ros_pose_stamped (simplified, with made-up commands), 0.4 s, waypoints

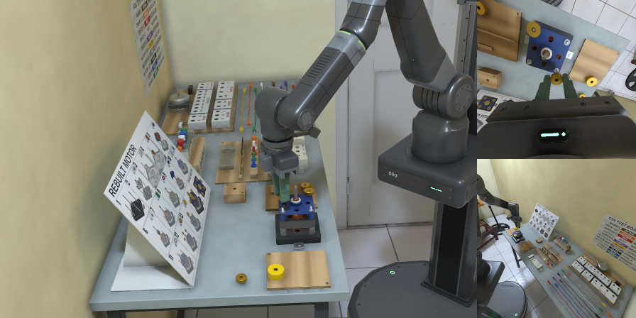R 562 -136 136, 0 0 -100, 38 92 0, 24. Base. Camera 1355 616 826, -58 -66 -47, -71 70 -9
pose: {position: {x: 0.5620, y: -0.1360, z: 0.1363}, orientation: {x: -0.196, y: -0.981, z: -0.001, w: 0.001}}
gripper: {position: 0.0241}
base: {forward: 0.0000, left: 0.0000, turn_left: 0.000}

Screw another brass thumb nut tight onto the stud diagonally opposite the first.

pose: {position: {x: 0.5622, y: -0.1354, z: 0.1136}, orientation: {x: -0.196, y: -0.981, z: -0.001, w: 0.001}}
gripper: {position: 0.0162}
base: {forward: 0.0001, left: 0.0000, turn_left: 0.000}
